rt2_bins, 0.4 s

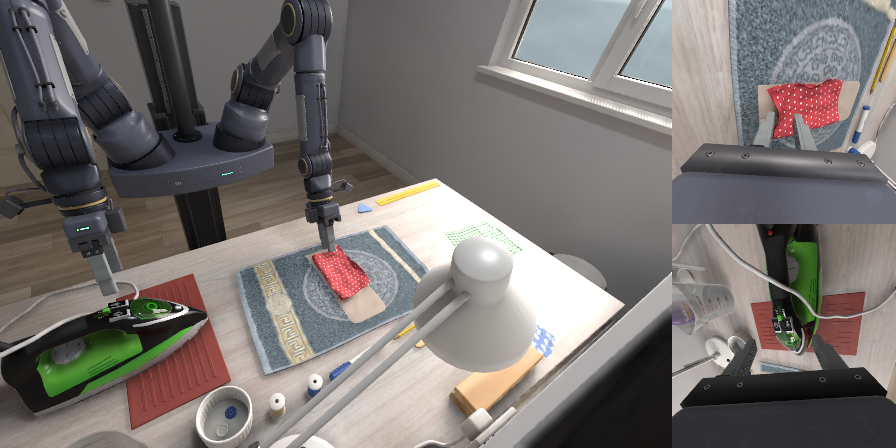R 546 -244 191, 34 -2 -94, -94 5 -34, 80. L 518 222 44, 46 -2 -89, 89 -4 46, 26. Camera 1049 -141 641, -63 45 -63, 52 85 8

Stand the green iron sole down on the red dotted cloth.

0 128 128 128 128 128 128 70 128 169 159 130 171 128 194
